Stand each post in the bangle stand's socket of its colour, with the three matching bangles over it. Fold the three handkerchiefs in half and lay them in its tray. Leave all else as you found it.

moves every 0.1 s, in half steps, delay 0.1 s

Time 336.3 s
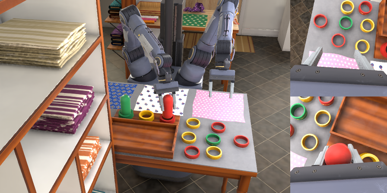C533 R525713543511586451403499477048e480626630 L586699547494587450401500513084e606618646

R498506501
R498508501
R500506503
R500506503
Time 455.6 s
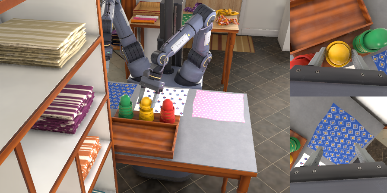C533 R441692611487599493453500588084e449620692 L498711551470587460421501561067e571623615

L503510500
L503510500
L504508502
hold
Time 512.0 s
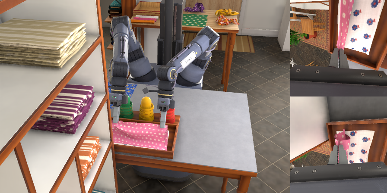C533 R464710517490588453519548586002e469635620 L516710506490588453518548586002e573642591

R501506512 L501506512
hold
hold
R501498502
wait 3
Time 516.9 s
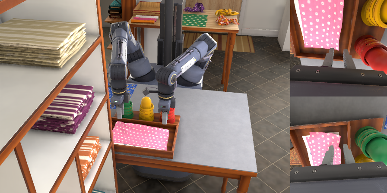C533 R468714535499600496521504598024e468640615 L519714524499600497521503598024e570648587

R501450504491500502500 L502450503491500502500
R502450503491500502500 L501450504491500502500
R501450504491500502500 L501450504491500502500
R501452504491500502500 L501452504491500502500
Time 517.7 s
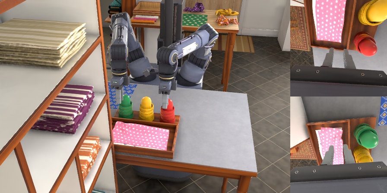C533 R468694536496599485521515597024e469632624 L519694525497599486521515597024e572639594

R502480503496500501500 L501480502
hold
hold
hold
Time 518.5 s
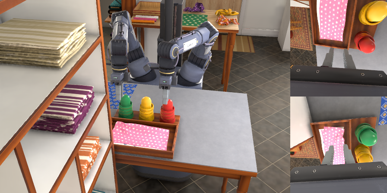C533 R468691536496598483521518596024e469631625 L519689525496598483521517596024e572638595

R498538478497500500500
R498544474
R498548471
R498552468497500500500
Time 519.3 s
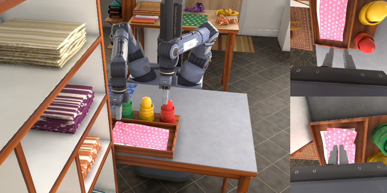C533 R467712524496598481521519596004e470642613 L519690525496598483521517596024e572638595

R498552484
R498548491
R499538496
R499532498
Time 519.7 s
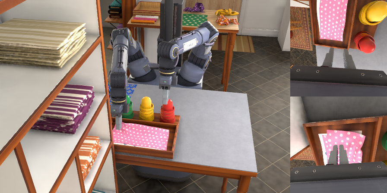C533 R466723520496598480521520596004e469647609 L519690525496598483521517596024e572638595

R499522498
R500512500
hold
hold
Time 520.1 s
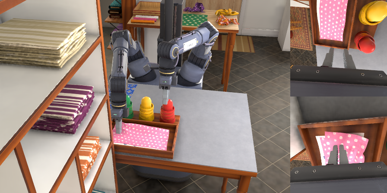C533 R466727520496598480521520596004e469649608 L519690525496599483521517596024e572638595

hold
R501500502
R501504502
R500504500
R498502501
R500500503
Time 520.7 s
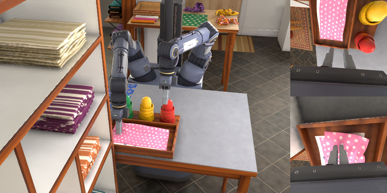C533 R466728519496598480521520596004e469649607 L519690525496599483521517596024e572638595

R501500502
hold
R502500499
R502500496
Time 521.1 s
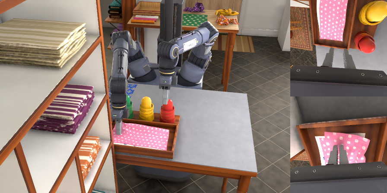C533 R466728519496598480521520596004e469650607 L519690525496599483521517596024e572638595

R502502496
R502502496
R502502496
hold
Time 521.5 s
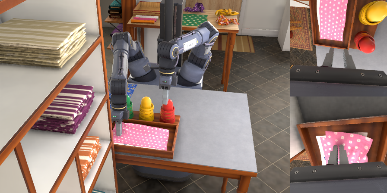C533 R467729518496598480521520596004e470652606 L519690525496599483521517596024e572638595

hold
hold
R501498502
hold
R501500502
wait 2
R498500501
R500502500
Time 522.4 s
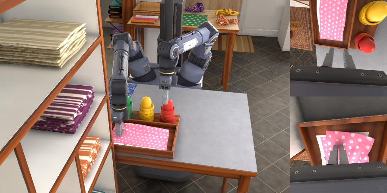C533 R467729518496598480521520596004e470652606 L519690525496599483521517596024e572638595

R502502499
R502502496
R504500495
R504500495
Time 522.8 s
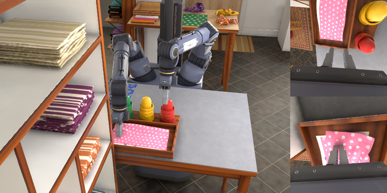C533 R467730517496598480521520596004e470653605 L519689525496598483521517596024e572638595

R504500495
hold
hold
R501500502
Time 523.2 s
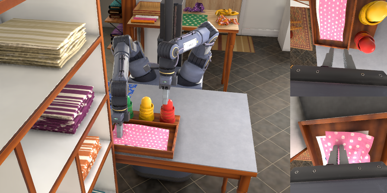C533 R468730516496598480521520596004e471654604 L519690525496599483521517596024e572638595

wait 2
R500492503
R500486503498500501500
R497480502
R492478503498498501500
R481482502496498501500
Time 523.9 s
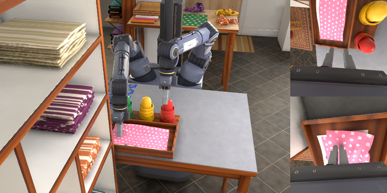C533 R467728516496598480521521596004e471653605 L520690525496599483521517596024e572638595

R472492499494500502500
R466498496492500503500
R468500497493500501500
R468500497493500501500
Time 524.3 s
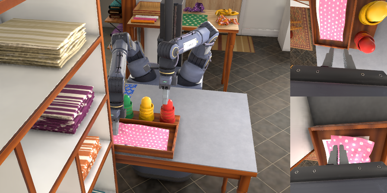C533 R462725515494597476520525595004e469651606 L519690525496599483521517596024e572638595

R470502498494500502500
R480508498496500501500
R488514497
R494514499
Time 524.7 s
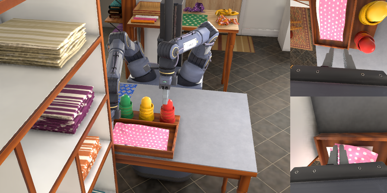C533 R456727514494596472520529594004e466651607 L519689525496599483521517596024e572638595

R500512500498500501500
R501506502
hold
hold
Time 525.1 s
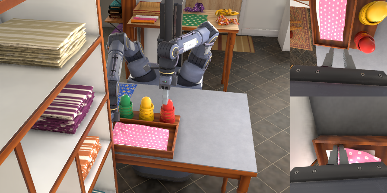C533 R455729514494596471520530594004e465652606 L519690525496599483521517596024e572638595

hold
R501500502
R501502502
R500504500
hold
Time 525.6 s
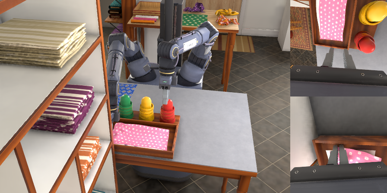C533 R455729514493595471520530593004e465652606 L519689525496598483521517596024e572638595

R501502502
hold
R500500503
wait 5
R501500502
R502500499
R500500497
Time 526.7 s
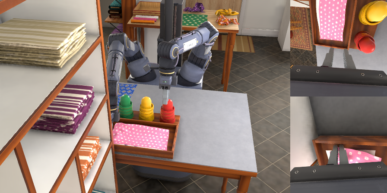C533 R455729513494596471520530594004e465652606 L519690525496599483521517596024e572638595

R499500496
R499498496
R499498496
R499498496
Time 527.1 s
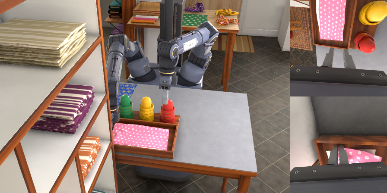C533 R455729512494596471520529594004e465653605 L519690525496598483521517596024e572638595

R499498496
R500498497
hold
hold
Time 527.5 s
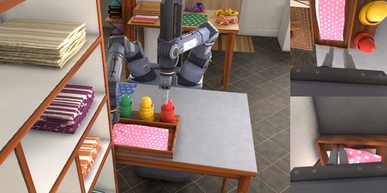C533 R455729511494596471520529594004e465655605 L519690525496599483521517596024e572638595

R501480504 L501498517500500500523
R502458509502500499500 L500496533502500499500
R503438513503500498500 L500494546503500500500
R502428516504500499540 L501496553504500499500
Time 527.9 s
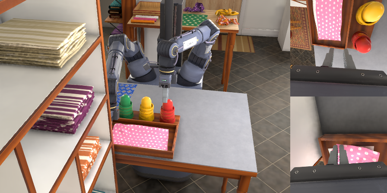C533 R455724512494596472520529594004e465653605 L519689529497599484521516596025e573636597

R504420525504500499540 L502496562506500498500
R505414536506500498540 L501496570506500498500
R508420552506500498540 L499494574507500499500
R511428563507500499540 L499496577507500499500
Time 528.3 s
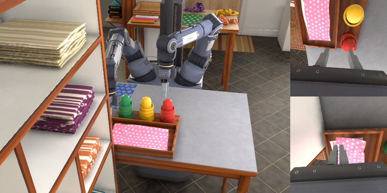C533 R456707518495597476520525595011e466647610 L520689542498599487521513597047e578631603

R510434571509500498529 L496498576507500499500
R511438575509500498500 L495502575506500498500
R507450583509502498500 L491508573506500498500
R504460590509500498500 L487512574506500498500
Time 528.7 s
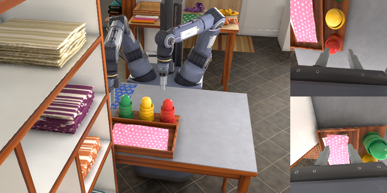C533 R458694533496598481520520596047e465635621 L519689558499600492521508597047e582626610

R500474594509500498500 L484518574
R497486594509500498500 L481520570504500499500
R497492596509500498500 L476526567506500501500
R495494601509500498500 L475528565
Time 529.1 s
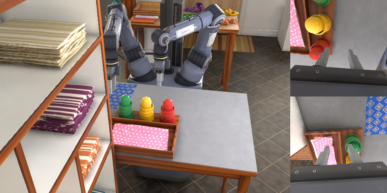C533 R458689555498599487521513597047e462623641 L514694575499600496521504598047e582623615

R493500599509500498500 L475530562503500500500
R491504596507500499500 L474532561
R488512595507500499500 L473534559503500500500
R485518595507500499500 L471534561503500500500
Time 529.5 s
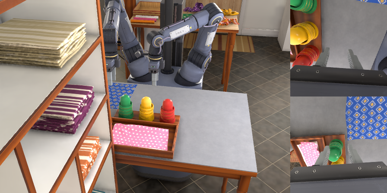C533 R456690573498600491521509597047e459619653 L509700586499600497520503598047e581622616

R479526590507500499500 L469534557
R475534585506500498500 L463534554502500499500
R471542581506500498500 L457534546
R470550579504500499500 L451536541503500500500
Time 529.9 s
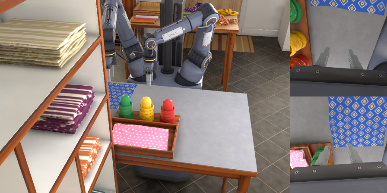C533 R452696591499600496521504598047e455617668 L502708597500600498520501598047e575622616

R470552572504500499500 L447536533
R468552570504500499500 L444536526
R460552566 L442534520
R454554561503500500500 L439534517
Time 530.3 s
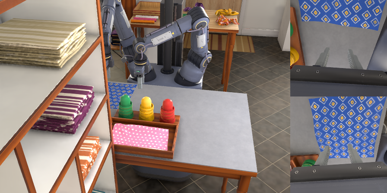C533 R445708606500600498521502598047e452617678 L490716604500600500520500598047e563626613

R445554550 L439534517
R438552541 L442534517
R433548532 L449532516
R434546526 L457534513
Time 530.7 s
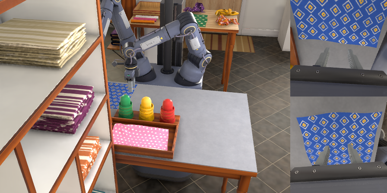C533 R432720616501600499521500598047e451618680 L477723607500600500520500598047e550631611

R444544519 L472534509
R460542514 L486534505
R481538508 L497530502
R495530504 L501522502
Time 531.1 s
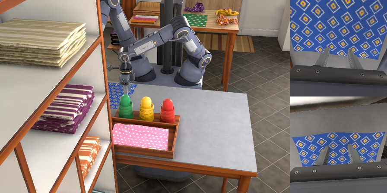C533 R421729620500600500521500598047e450618672 L472730609500600500520500598047e542635610

R501518502 L503512500
hold
hold
hold
hold
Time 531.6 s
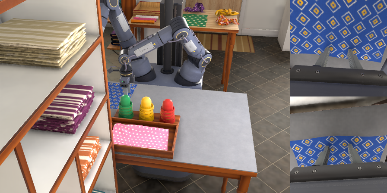C533 R421733620500600499521500598047e449619668 L472733608500600500520500598047e541637610

hold
R504496499
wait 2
L501500502
hold
R501500502
R501504502 L502504503
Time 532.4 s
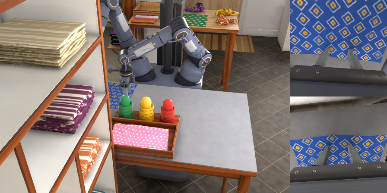C533 R421732620500600499521501598047e450619668 L472733608500600500520500598047e541637610

R501510502 L502510503
R503510500 L501512502
R502506499 L503508500
R502504499500500500500
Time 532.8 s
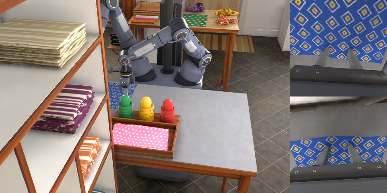C533 R421734620500600500521500598047e449619666 L472734609500600500520500598047e540637609

L503506500
hold
R503502500500500500490 L503504500500500500490
R503502500500500500490 L503504500500500500490
R502502499500500500490 L503504500500500500490
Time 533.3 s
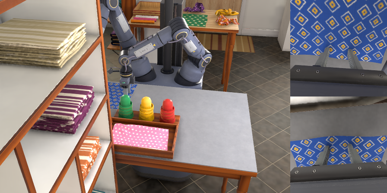C533 R421734620500600500521500598047e449619666 L472734609500600500520500598047e540637609

hold
hold
R502502503500500500503
R502502503500500500494 L501504502500500500493
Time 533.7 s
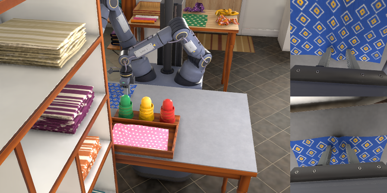C533 R421734619500600500521500598037e449619666 L472734609500600500520500598038e540637609

hold
hold
hold
R501504502500500500490
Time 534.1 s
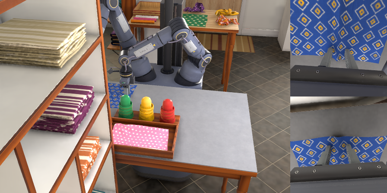C533 R421734619500600500521500598038e449619666 L472734609500600500520500598032e540637609

hold
R501502502500500500494 L501504502500500500492
hold
hold
